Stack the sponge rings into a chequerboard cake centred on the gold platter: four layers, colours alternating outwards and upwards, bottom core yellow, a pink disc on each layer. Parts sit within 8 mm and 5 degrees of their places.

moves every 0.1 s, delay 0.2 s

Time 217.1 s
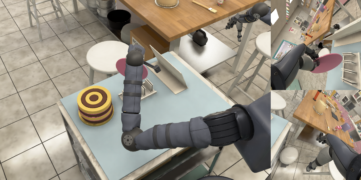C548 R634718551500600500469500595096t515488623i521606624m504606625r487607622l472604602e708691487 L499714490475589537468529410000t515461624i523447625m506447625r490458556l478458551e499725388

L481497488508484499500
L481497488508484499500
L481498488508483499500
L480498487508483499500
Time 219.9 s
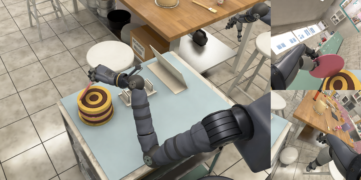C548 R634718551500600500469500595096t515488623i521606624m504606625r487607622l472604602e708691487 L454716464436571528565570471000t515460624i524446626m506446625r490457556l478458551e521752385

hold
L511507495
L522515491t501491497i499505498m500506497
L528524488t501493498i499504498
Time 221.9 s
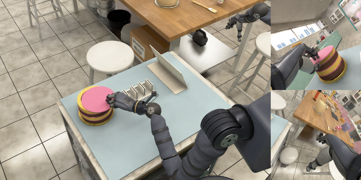C548 R634718551500600500469500595096t515488623i521606624m504606625r487607622l472604602e708691487 L473750455435571528565570471016t515469624i524438625m506437625r490459564l479462557e547766365

Lt500499501r500501501
Lr500501501l500499501
hold
L503501500
L510504500
L513502500e507502496
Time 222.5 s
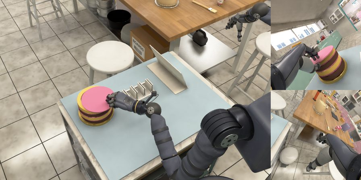C548 R634718551500600500469500595096t515488623i521606624m504606625r487607622l472604602e708691487 L473750456435571528565570471016t515469625i524438625m506438625r490460566l479461559e547766365

L510496499
L504493499
L498493501
L492494503
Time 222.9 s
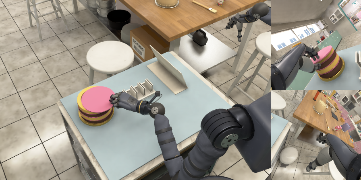C548 R634718551500600500469500595096t515488623i521606624m504606625r487607622l472604602e708691487 L477750455435571528565571472015t515469625i524438625m506438625r490460566l479461560e549766365

L487497505
L486499505
L487500504
L490500503
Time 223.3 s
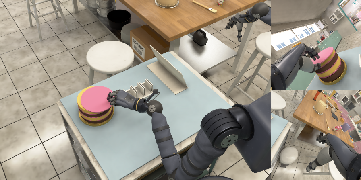C548 R634718551500600500469500595096t515488623i521606624m504606625r487607622l472604602e708691487 L474748457435571528565570471015t515469625i524438625m506438625r490460566l479461560e546766367

L493500502
L496500502
L498500501
hold
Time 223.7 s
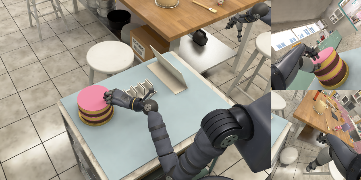C548 R634718551500600500469500595096t515488623i521606624m504606625r487607622l472604602e708691487 L470748458435571528565570471015t515469625i524438625m506438625r490460566l479461560e543765369

hold
L504493498
L505485495500500499500t500504500i500496500m500496500
L496476487499500496500t500512500i500487500m500487500e482493497
L485469479497500493500t500520500i500480500m500482500e469486495
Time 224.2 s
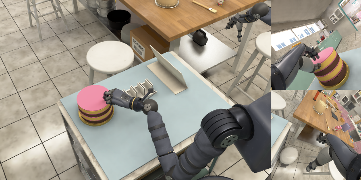C548 R634718551500600500469500595096t515488623i521606624m504606625r487607622l472604602e708691487 L470747458435571528565570472015t515469625i524438625m506438625r490460566l479461560e543765369

L478466473496500491500t500525500i500477501m500479501e463482494
L475465470496500491500t500526500i500474500m500475501
L475465469496500491500t500522499i500479500m500474500
L477468470496500491500t500516498
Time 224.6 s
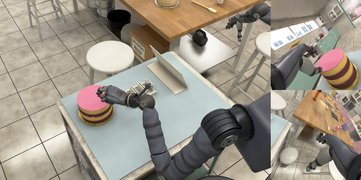C548 R634718551500600500469500595096t515488623i521606624m504606625r487607622l472604602e708691487 L465735450442577525571563469053t515487625i524419626m506420625r490460566l479461560e532760367

L482476476497500492500i500493499
L488484484498500495500i500496499
L494492492
hold
